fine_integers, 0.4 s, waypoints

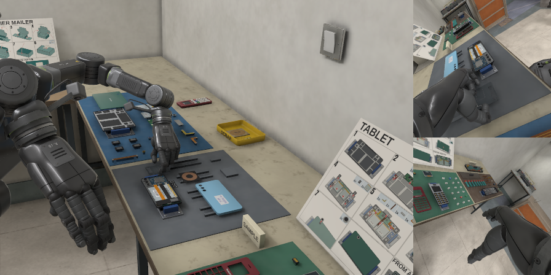R 431 -324 254, 0 0 -100, 88 -48 0, 96, tips 15 -12 123, 21 106 124, 4 106 125, -13 107 122, -28 104 102. L 406 299 8, -14 -7 -99, -50 86 1, 32, tips 15 -14 108, 15 -79 109, 6 -44 74, -10 -40 66, -22 -39 60. Base. Camera 675 -837 647, -10 90 -42, 99 11 2
43070,-32397,25373,-27012,-15973,40,9600,1494,-1203,12307,2111,10564,12424,395,10633,12533,-1254,10668,12163,-2815,10435,10223,40582,29886,760,7815,-28791,418,3218,1526,-1440,10820,1548,-7936,10922,624,-4381,7394,-956,-4042,6604,-2150,-3884,5958,0,0,0

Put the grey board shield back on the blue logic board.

43047,-32414,25374,-27005,-15967,44,9600,1492,-1200,12307,2113,10562,12425,393,10631,12533,-1256,10666,12164,-2816,10434,10224,40503,29874,-364,7815,-28786,415,3226,1601,-1422,10857,1601,-7955,10891,623,-4394,7373,-959,-4053,6569,-2122,-3897,5925,5,10,0
